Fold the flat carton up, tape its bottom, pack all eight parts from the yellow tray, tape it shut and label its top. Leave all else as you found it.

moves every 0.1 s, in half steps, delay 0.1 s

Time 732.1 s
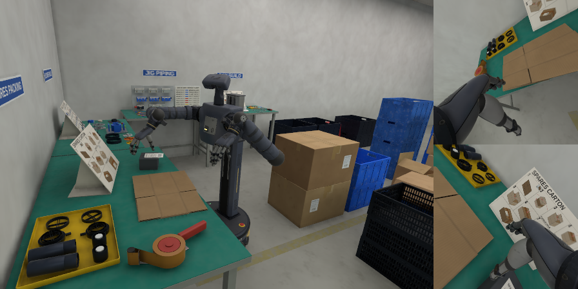C518 R402617575500600500426500433096t515488623i521606624m504606625r487607622l472604602e393581667 L511608536500600500574500567096t515512623i521394624m504394625r487393622l472396602e587614564

hold
Lt507496501i500497499m500499500
Lt537474501i501491496m500491499r500496499
Lt557443487i503475486m500478495r499487495l497496497
Lt548419466i505470479m500462483r497472485l494491493
Lt508414454i504473478m500466480r496470480l490484486
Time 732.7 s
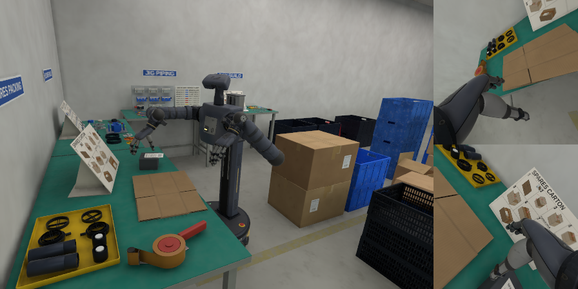C518 R402617575500600500426500433096t515488623i521606624m504606625r487607622l472604602e393581668 L511608536500600500574500567088t554486623i522384620m504383624r487388620l471395602e587614564

Lt485441465i503485485m500479484r496480485l491484485
Lt480471483m500492492r498491491l494490489
Lt488491496m501497497r499496495
Lt493496498l499497496
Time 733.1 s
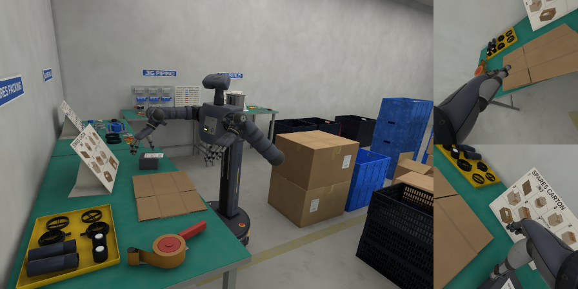C518 R402617575500600500426500433096t515488623i521606624m504606625r487607622l472604602e393581668 L511608536500600500574500567033t566403577i526360602m504349604r483358601l462380590e587614564

Rt507504501i500503499m500501500 Ll499497497
Rt537527501i501509496m500509499r500504499
Rt557557487i503525486m500522495r499513495l497504497 Ll499498497
Rt548581466i505530479m500538483r497528485l494509493 Ll500498498
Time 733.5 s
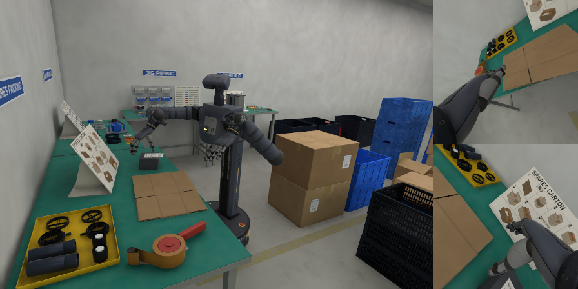C518 R402617575500600500426500433096t529495625i521609623m504609625r487608621l472604602e393581667 L511608536500600500574500567028t556396574i527360601m505347602r482355597l460378586e587614564

Rt508585454i504527478m500534480r496530480l490516486 Ll500500499
Rt485559465i503515485m501520484l491516485
Rt480530482m501508492r498510491l494510489
Rr499505495
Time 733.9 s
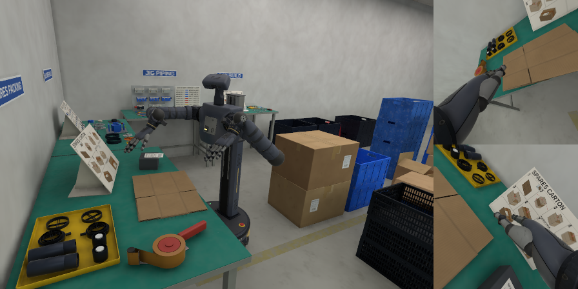C518 R402617575500600500426500433043t574585585i526638604m504648607r484638604l464615594e393581667 L511609536500600500574500567028t556396574i527360601m505347602r482355597l460377585e587614564

Rt493504498m500502498l499503496
Rl499503497 B500500502
Li500497496 B500500508
Rl499502497 B500500516
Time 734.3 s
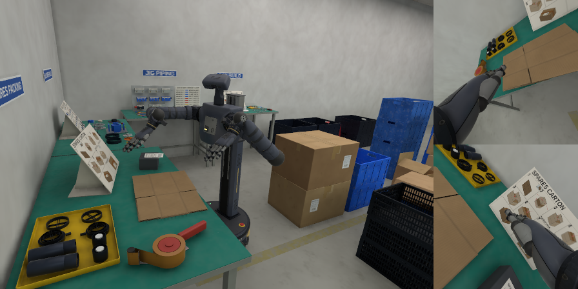C518 R402617575500600500426500433028t556604574i527640601m505653602r483645597l461621588e393581667 L511609536500600500574500567028t556396574i527360601m505347602r482355597l460377585e587614564

Rl500502498 B500500523
Rl500500499 L503500500 B500500531
R501500499 B500500538
B500500544
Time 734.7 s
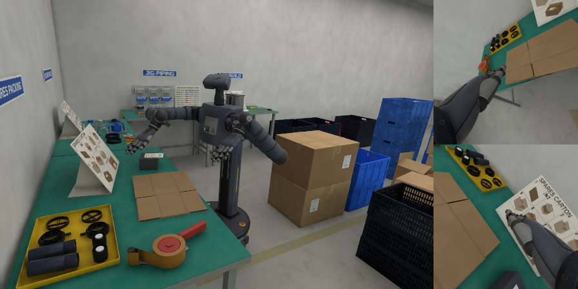C518 R409617568500600500430500428028t555604574i527640601m505653602r483645597l460623585e394581659 L521608536500600500569500572028t556396574i526360601m505347602r482355597l460377585e595614569

L503500500 B500500550
R503500500 B500500556
B500500562
Ri500503496 B500500566
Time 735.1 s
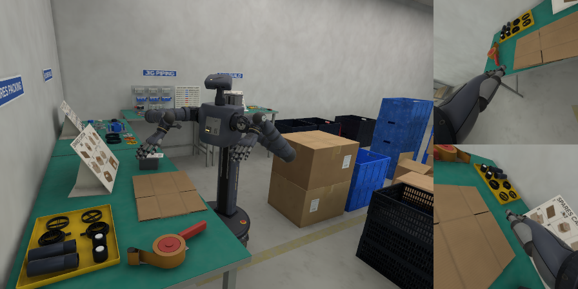C518 R428617553500600500442500418028t555604574i527640601m505653602r483645597l460623585e398581640 L543609539500600500558500582028t556396574i526360601m505347602r482355597l460377585e610614582

B500500570
R500498500 B500500574
B500500577
L501500501 B500500579
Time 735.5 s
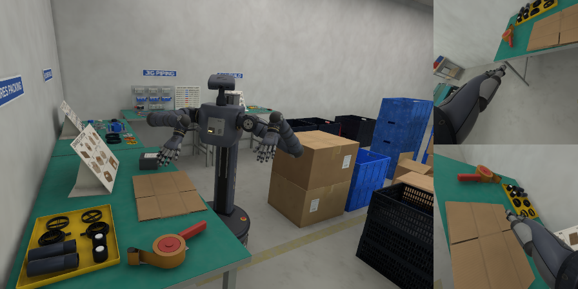C518 R453617538500600500458500409028t555604574i526640601m505653602r483645597l460623585e409581616 L568609546500600500541500591028t556396574i526360601m505347602r482355597l460377585e629614605

B500500581
B500500582
B500500581
B500500580
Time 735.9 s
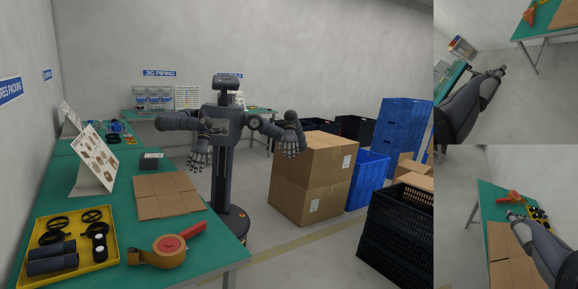C518 R494617526500600500485500401028t555604574i526640601m505653602r483645597l460623585e428581591 L603609566500600500514500599028t556396574i526360601m505347602r482355597l460377585e643615636

R500500500 B500500580
B500500578
B500500575
B500500571
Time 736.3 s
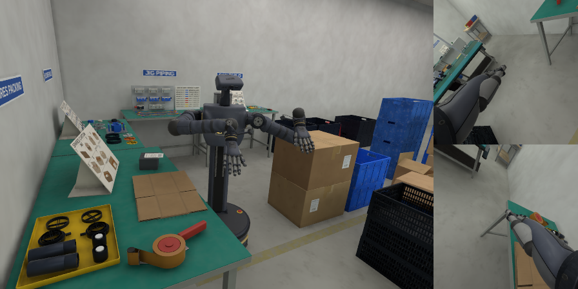C518 R532617526500600500510500401028t555604574i526640601m505653602r483645597l460623585e452581573 L627609591500600500490500599028t556396574i526360601m505347602r482355597l460377585e649615668

B500500567
B500500562
B500500556
R497500500 B500500551
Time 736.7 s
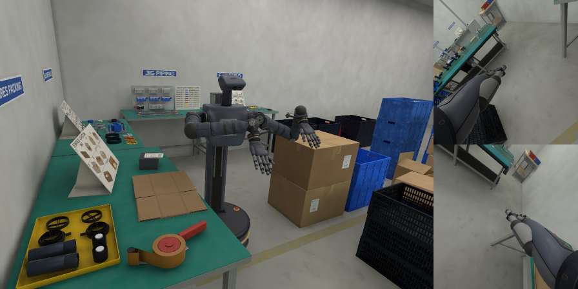C518 R563617533500600500531500405028t555604574i526640601m505653602r483645597l460623585e475581562 L643609617500600500469500595028t556396574i526360601m505347602r482355597l460377585e648615697

L499498499 B500500545
B500500538
L499500499 B500500531
B500500524
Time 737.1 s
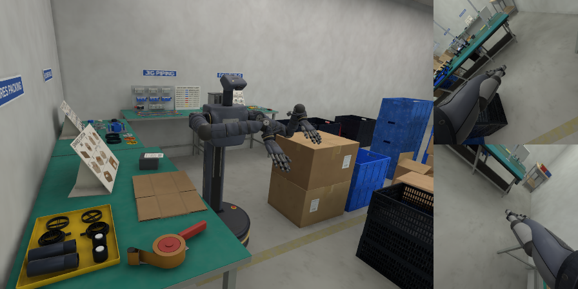C518 R583617541500600500544500410028t555604574i526640601m505653602r483645597l460623585e492581557 L650608635500600500456500590028t556396574i526360601m505347602r482355597l460377585e645614715

R497500500 L499500499 B500500517
R496498498 L497500497 B500500509
B502500502
R499500499 L499498499 B507500499
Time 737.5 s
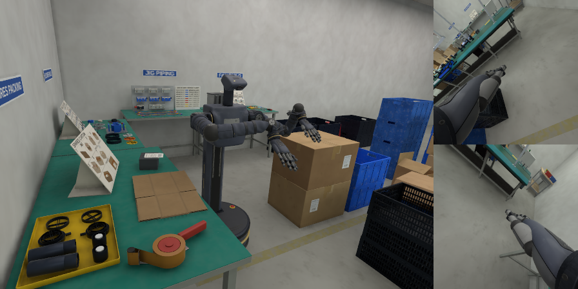C518 R590617545500600500549500413028t556604574i526640601m505653602r483645597l460623585e498581556 L652609642500600500451500587028t556396574i526360601m505347602r482355597l460377585e642614723

B516500499
B525500500
B534500500
B541500500
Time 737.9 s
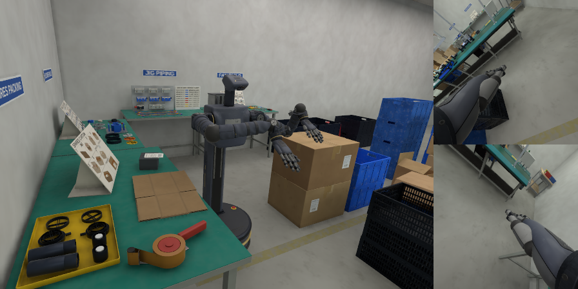C518 R593617539500600500549500413028t555604574i526640601m505653602r483645597l460623585e501581550 L655608637500600500451500587028t556396574i526360601m505347602r482355597l460377585e646614717

B548500500
B554500500
B559500499
B563500499
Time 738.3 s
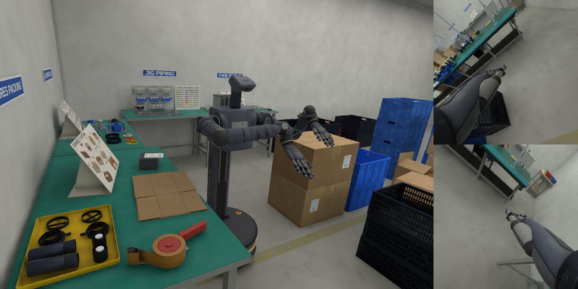C518 R603617521500600500549500413028t555604574i526640601m505653602r483645597l460623585e511581532 L665608619500600500451500587028t556396574i526359601m505347602r482355597l460377585e656614698

B566500500
B568500500
B568500500
B567500500
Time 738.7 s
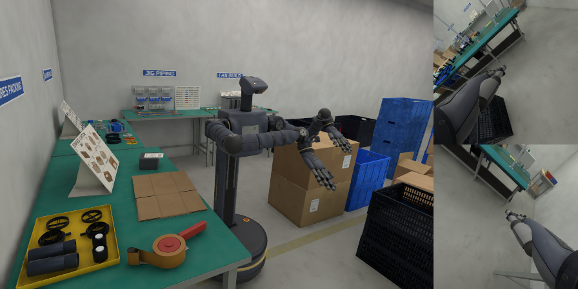C518 R618617495500600500549500413028t555604574i526640601m505653602r483645597l460623585e525581506 L680608593500600500451500587028t556396574i526359601m505347602r482355597l460377585e670614673

B564500500
B561500500
B557500500
B552500500
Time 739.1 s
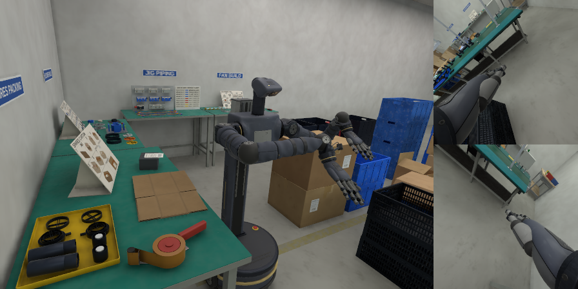C518 R632617470500600500549500413028t555604574i526641601m505653602r483645597l460623585e540581481 L694609567500600500451500587028t556396574i526359601m505347602r482355597l460377585e684614648

B545500500
B538500500
B530500500
B521500500
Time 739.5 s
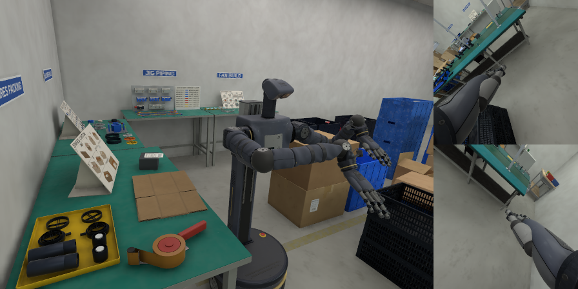C518 R641618453500600500549500413028t555604574i526641601m505653602r483645597l460623585e550581463 L703609550499600500451500587028t556396574i526359601m505347602r482355597l460377585e694614629

B512500500
B504500499
B500500495
B500500489
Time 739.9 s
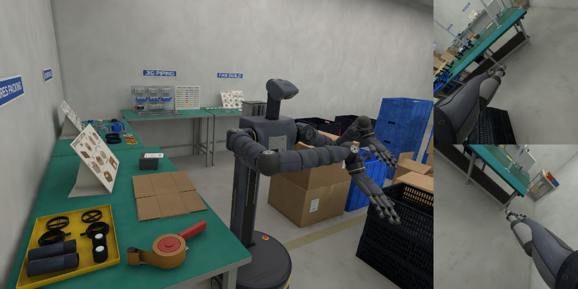C518 R645618446500600500549500413028t555604574i526641601m505653602r483645597l460623585e552581457 L707609543499600500451500587028t556396574i526359600m505347602r482355597l460377585e697614624

B500500482
B500500475
B500500468
R497498500 B500500462
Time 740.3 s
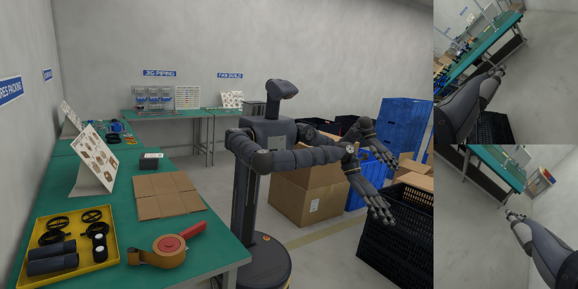C518 R638617442500600500544500410028t556604574i526641601m505653602r483645597l460623585e546581459 L705609537500600500456500590028t556396574i526359600m505347602r482355597l460377585e699614617

L499500499 B500500457
R497500500 B500500451
B500500446
L499498499 B500500441
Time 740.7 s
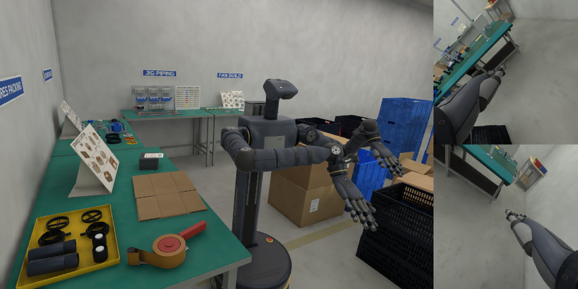C518 R619617435500600500532500405028t556604574i526641600m505653602r483645597l460623585e530581463 L698609519500600500468500595028t556396574i526359600m505347602r482355597l460377585e703614600

R497500500 B500500436
B500500432
B500500428
B500500425
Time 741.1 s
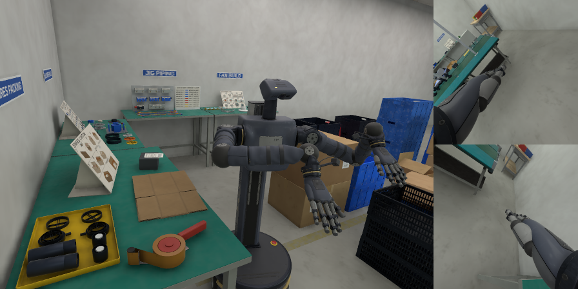C518 R589617428500600500513500401028t556604574i526641600m505653602r483645597l460623585e508581473 L684609495500600500487500599028t556396574i526359600m505347602r482355597l460377585e705614573

B500500423
B500500421
L497500500 B500500419
B500500418
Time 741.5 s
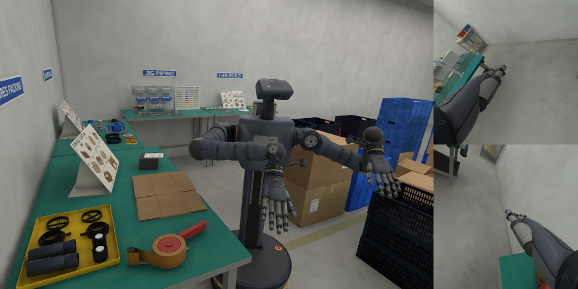C518 R553617428500600500489500401028t555604574i526641600m505653602r483645597l460623585e484581491 L660609470500600500511500599029t556396574i526359600m505347602r482355597l460377585e700614541

B500500418
Li500497497 B500500418
B500500418
B500500419
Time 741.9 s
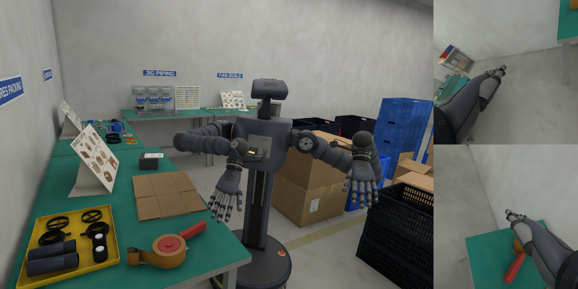C518 R515617437500600500464500407028t556604574i526641600m505653602r483645597l460623585e465581515 L630609451500600500536500593029t556396574i526358599m505347602r482355597l460377585e686613510

B500500422
B500500424
B500500427
B500500431
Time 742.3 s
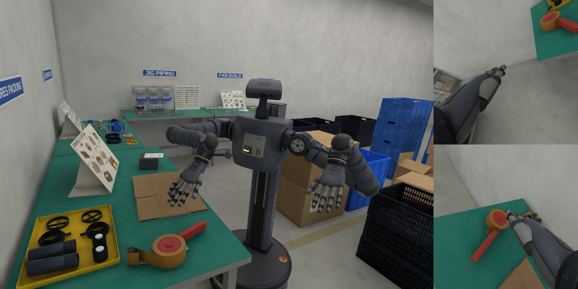C518 R486617452500600500445500417028t555604574i526641600m505653602r483645597l460623585e452581543 L601609441500600500555500583030t556396574i526356597m505347602r482355597l460377585e665613484

L501498501 B500500435
B500500439
Ri500503497 B500500444
B500500449
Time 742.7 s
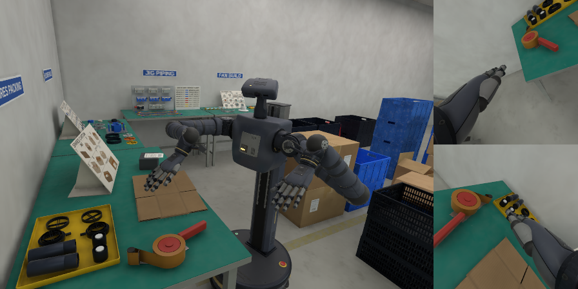C518 R458617475500600500427500432028t555604574i526641600m505653602r483645597l460623585e447581568 L568608438500600500573500568030t556396574i526356597m505347602r482355597l460377585e644613466

L503500500 B500500455
R501498499 B500500461
B500500467
B500500473
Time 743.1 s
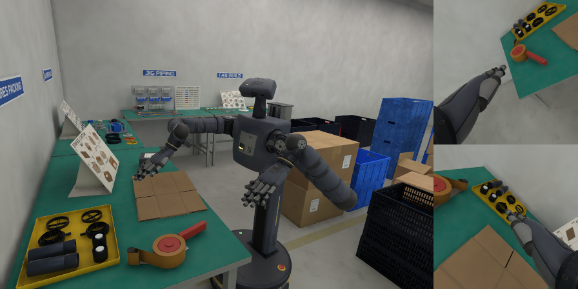C518 R445617492500600500418500443030t555604574i526644597m505653602r483645597l460623585e447581585 L548608440500600500582500557030t556396574i526356597m505347602r482355597l460377585e627614457

B500500480
R501500499 B500500487
L503500500 B500500493
R501500499
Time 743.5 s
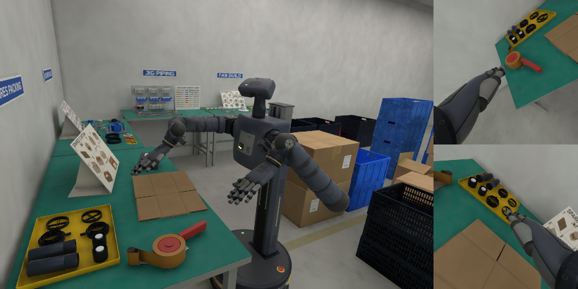C518 R439617501500600500414500449030t555604574i526644597m505653602r483645597l460623585e448581593 L539608442500600500586500552030t556396574i526356597m505347602r482355597l460377585e619614454

L501500499
hold
hold
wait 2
R503502500497500497500
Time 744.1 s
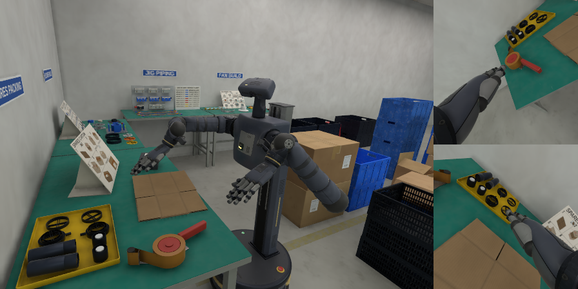C518 R439617501500600500414500449030t555604574i526644597m505653602r483645597l460623585e448581593 L538608442500600500586500551030t556396574i526356597m505347602r482355597l460377585e618614453

R507506499495502491500
R511508500493504484500e498504504
R516510499491506481500e497504508
R521510499488508476500e497510514
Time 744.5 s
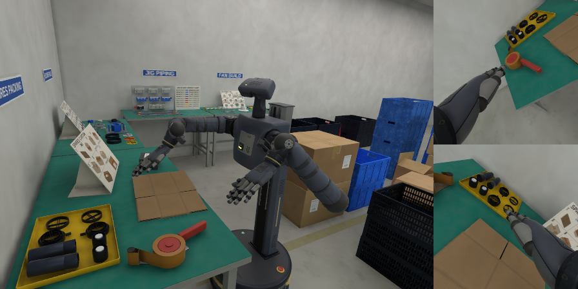C518 R441618501507600497413504450030t556604574i526644597m505653602r483645597l460623585e447582594 L538608442500600500586500551030t556396574i526356597m505347602r482355597l460377585e618614453

R527512499484512468500e494510517
R531512498481514463500e494512522
R533508497481516457500e494516525
R537504498480520450500e495522524
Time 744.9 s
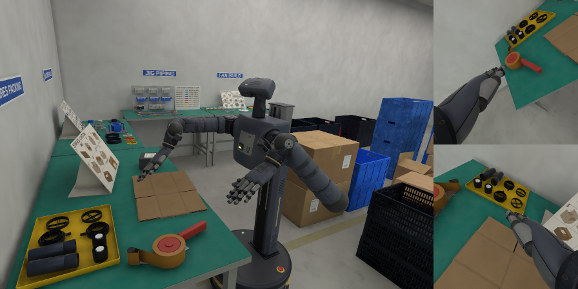C518 R448621500528595484412519456030t556604574i526644597m505653602r483645597l460623585e446584598 L538608441500600500586500551030t556396574i526356597m505347602r482355597l460377585e618614454

R540498498479522446500e495526530
R540488498479526440500e495520535
R537482501479530431500e495520538
R532470502481534427500e496522542
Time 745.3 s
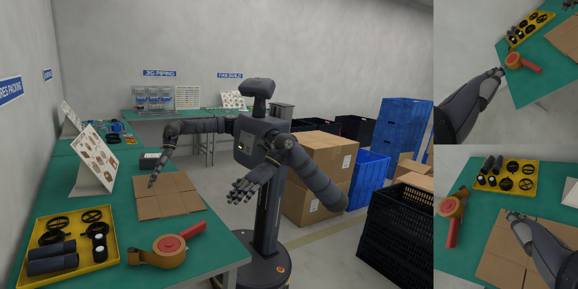C518 R458620498559572463420549466030t556604574i526644597m505653602r483645597l460623585e445589605 L538609442500600500586500551030t556396574i526356597m505347602r482355597l460377585e618614454

R528462504482536423500e499530542
R520452506484538416500e500530547
R507446510486540409500e501528551
R494440514489542406500e503524552
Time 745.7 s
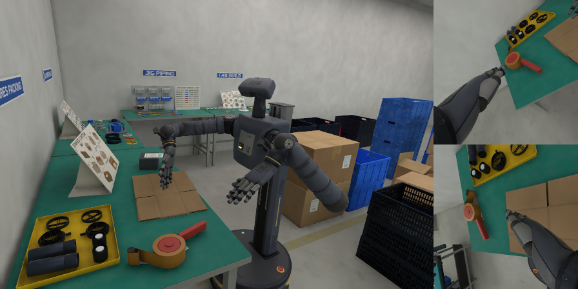C518 R464609498574523437452584475030t556604574i526644597m505653602r483645597l460623585e445594614 L538608441500600500586500551030t556396574i526356597m505347602r482355597l460377585e618614454

R480436519492542401500e506526553
R465434524495540395500e507524554
R450438531496540391500e510522557
R437444538498538387500e513522557
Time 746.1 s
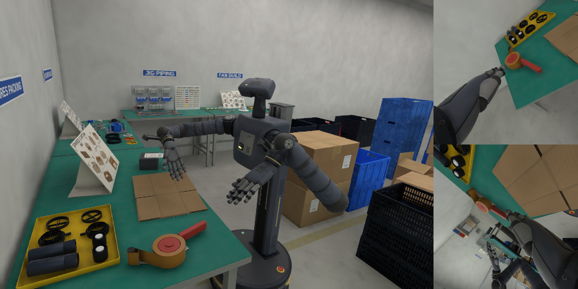C518 R461595500551475418508597476030t556604574i526644597m505653602r483645597l460623585e445599626 L538608441500600500586500551030t556396574i526356597m505347602r482355597l460377585e618614453

R424454544498536384500e515522557
R416466551498532381500e518520560
R412478555498530378500e520516559
R410492563496528377500e522514559
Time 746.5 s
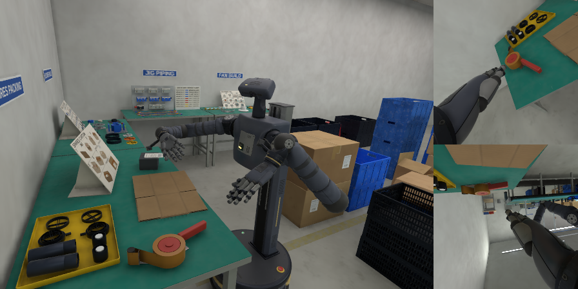C518 R441582510483457411578549461030t556604574i526644597m505653602r483645597l460623585e449603639 L538608442500600500586500551030t556396574i526356597m505347602r482355597l460377585e618614454

R412506567494526377500
R417518570494524377500
R426528573491522377500
R436536575489522378500
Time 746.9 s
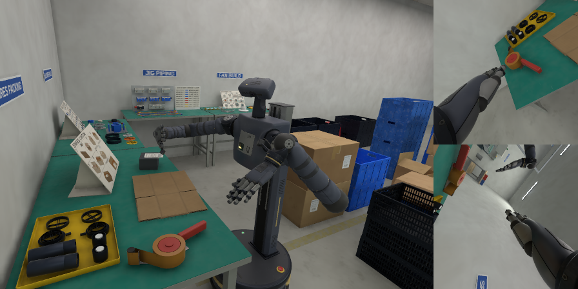C518 R419584525440496420576467444030t556604574i526644597m505653602r483645597l460623585e454605652 L538608442500600500586500551030t556396574i526356597m505347602r482355597l460377585e618614454

R446544573486522381500
R458548572486522384500
R471552568485522385500
R483554563482524388500
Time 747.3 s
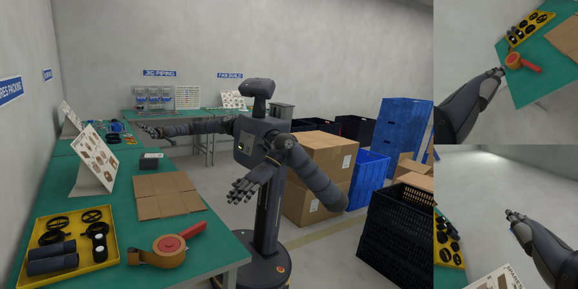C518 R408594540444540428518421442030t556604574i526644597m505653602r483645597l460623585e460603664 L538608442500600500586500551030t556396574i526356597m505347602r482355597l460377585e618614454

R493552559481524389500
R501548554480524392500
R507544545480526395500
R513542540482528396500
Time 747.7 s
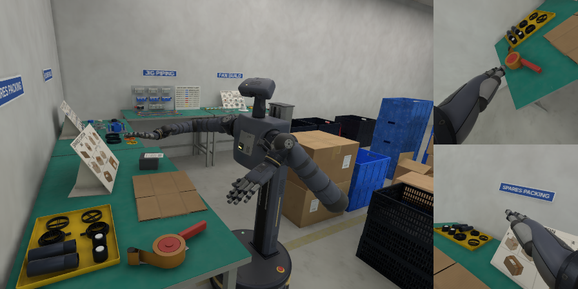C518 R407608555485566426432439459030t556604574i526644597m505653602r483645597l460623585e465600672 L538608442500600500586500551030t556396574i526356597m505347602r482355597l460377585e618614454

R519538534482528402500
R523532530483528409500
R523526528485528415500
R526524525488526420500e511496512
